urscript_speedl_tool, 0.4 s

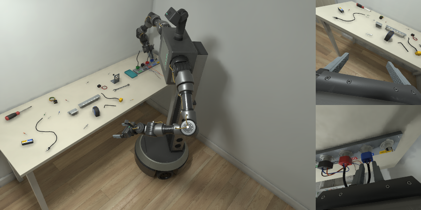R 98 1328 2166, 48 76 -43, 67 0 74, 23. L -114 1284 1112, -75 55 35, 41 -3 91, 110. Base. Camera 1404, 8 67 74, 99 -12 0

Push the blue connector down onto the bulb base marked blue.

speedl(in_tool([0.022, 0.000, 0.029, 0.00, 0.00, 0.00]), a=5) # right
rq_move(202) # right
speedl(in_tool([0.000, 0.000, 0.000, 0.00, 0.00, 0.00]), a=5) # left
rq_move(0) # left
set_base([0.000, 0.000, 0.000])
